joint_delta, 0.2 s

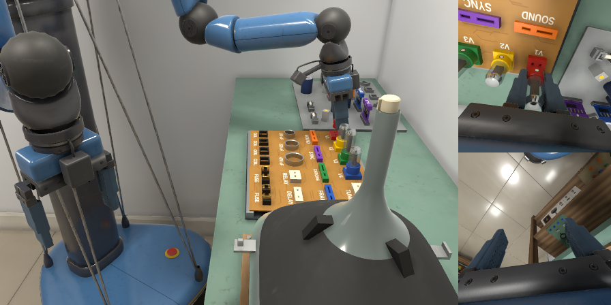R joints 17 -9 121 0 -113 -9, 357 -301 862, 0 0 -100, 14 99 0, 94. L joints 8 11 89 -4 -89 22, 538 298 813, 17 10 -98, -50 87 0, 26. Torso joints 698. Base. Camera 782 -547 1221, -48 72 -51, 84 55 -2

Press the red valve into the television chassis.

L500498499501503500474 B500500500
